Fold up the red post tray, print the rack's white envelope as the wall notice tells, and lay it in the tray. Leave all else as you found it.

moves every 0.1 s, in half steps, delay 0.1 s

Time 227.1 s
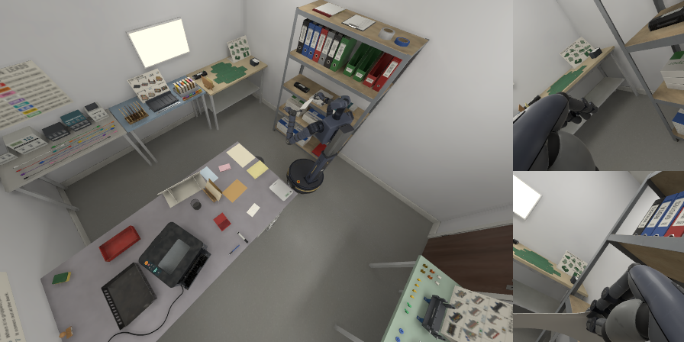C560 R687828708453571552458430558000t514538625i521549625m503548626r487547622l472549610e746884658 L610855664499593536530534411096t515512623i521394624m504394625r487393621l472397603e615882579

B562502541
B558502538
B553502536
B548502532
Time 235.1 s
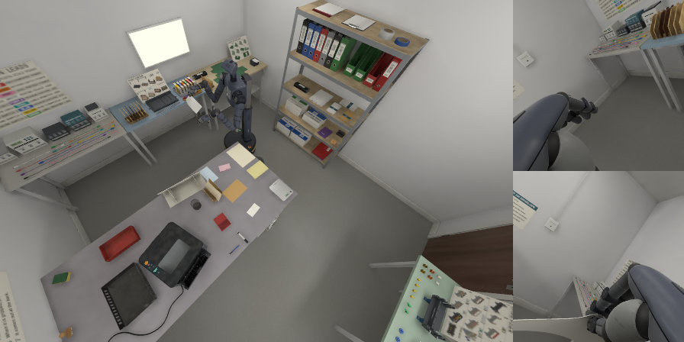C560 R328828683448571453442430459000t513538625i521548625m503549626r487547622l472549610e382884744 L372854605464593499589535529096t515512623i521394624m504394625r487393621l472397603e459882612

B523500497
B526500497
B530499496
B533499496
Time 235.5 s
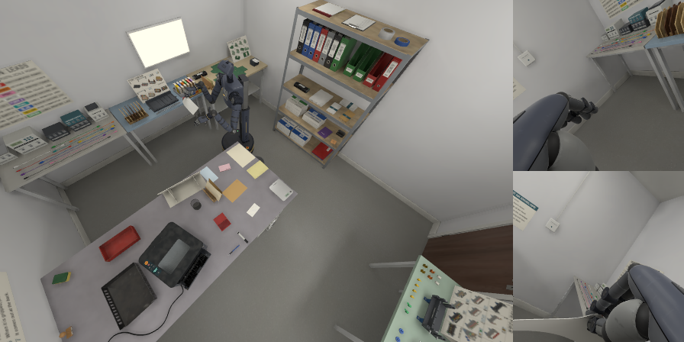C560 R318828676448571453442430458000t513538625i521548625m503549626r487547622l472549610e372884738 L363854599464593499589535530096t515512623i521394624m504394625r487393621l472397603e449882606

B536499498
B540499500
B543499501
B546499502
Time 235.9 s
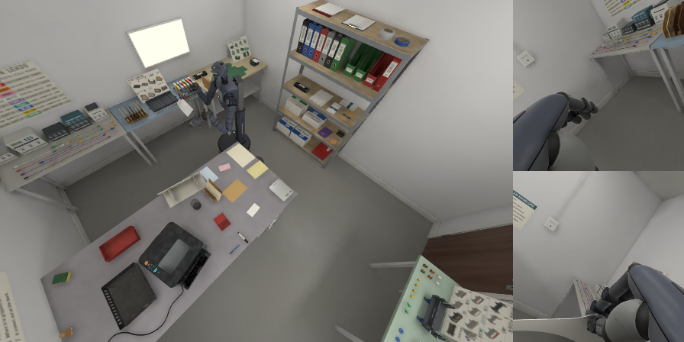C560 R303828668449571452442430458000t513538625i521548625m503549626r487547622l472549610e356884730 L348855591464593498589534531096t515512623i521394624m504394625r487393621l472397603e434882598

B548499503
B551499504
B554499506
B557499507
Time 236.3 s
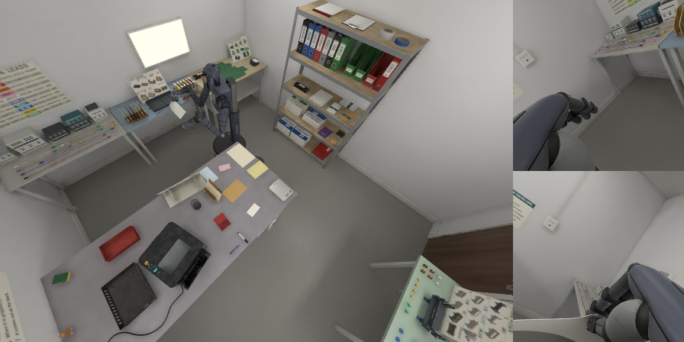C560 R283828656449571452443430457000t513538625i521548625m503549626r487547622l472549610e336884719 L329854580464593498588534532096t515512623i521394624m504394625r487393621l472397603e415882588

B559499508
B561500508
B563500509
B565500508
